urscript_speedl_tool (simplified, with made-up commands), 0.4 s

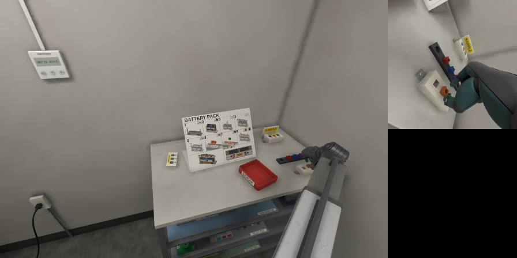R 623 621 639, 44 89 13, -25 -1 97, 8, tips 16 27 122, 15 68 123, 7 33 72, -7 29 67, -17 31 58. Base. Camera 679, 0 53 85, 100 0 0

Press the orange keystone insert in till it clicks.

speedl(in_tool([0.008, 0.049, 0.008, 0.02, 0.01, -0.01]), a=5)
rq_move(221)
set_thumb([-0.003, 0.002, 0.000])
set_index([0.000, 0.000, 0.000])
set_middle([-0.001, 0.004, 0.016])
set_ring([0.000, 0.003, 0.011])
set_little([-0.002, 0.003, 0.017])
set_base([0.000, 0.000, 0.000])
